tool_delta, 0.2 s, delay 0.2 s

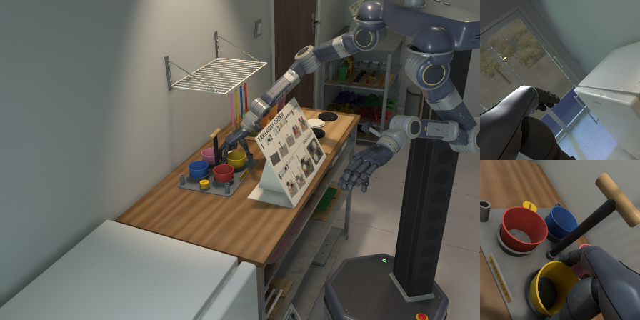R -64 955 1758, 0 100 0, -99 0 -14, 96, tips 15 -9 124, 24 102 126, 7 103 125, -10 40 62, -22 40 57. L 285 722 1133, -39 87 -32, 67 50 55, 96, tips 15 12 123, 21 -106 124, 4 -106 125, -13 -107 122, -28 -104 102. Base. Camera 1009, -2 48 88, 100 5 0

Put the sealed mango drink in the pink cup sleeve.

R496498461499501501499t500500500i500501500m500500500r500500503l500500501 L500500500 B500500500
